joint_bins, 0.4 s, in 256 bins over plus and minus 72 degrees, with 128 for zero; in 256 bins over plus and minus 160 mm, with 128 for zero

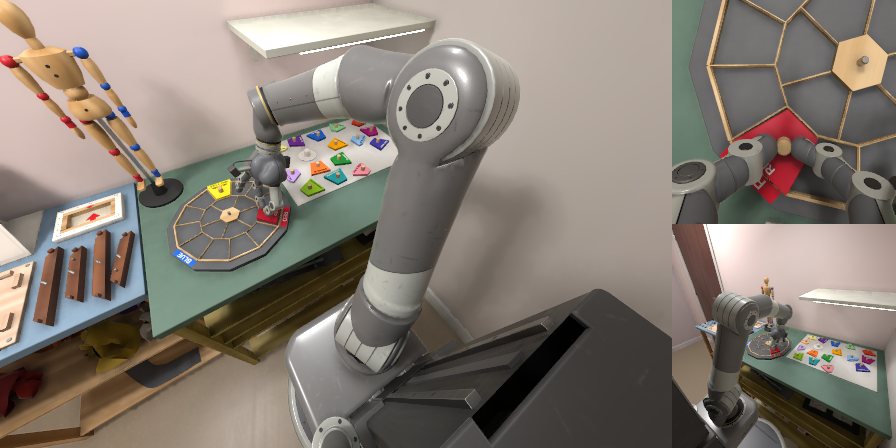R joints 68 18 75 110 -22 78 -25, 497 61 60, -5 30 -95, 99 17 0, 11, tips 0 -18 176, 30 110 168, 0 16 178, -30 110 168. Torso joints 515. Base. Camera 4 118 557, 52 -32 -79, -52 -85 0

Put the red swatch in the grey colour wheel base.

126 129 127 129 127 126 129 0 128 128 128 128 128 128 128 128 128 128 128 128 128 128 128 128
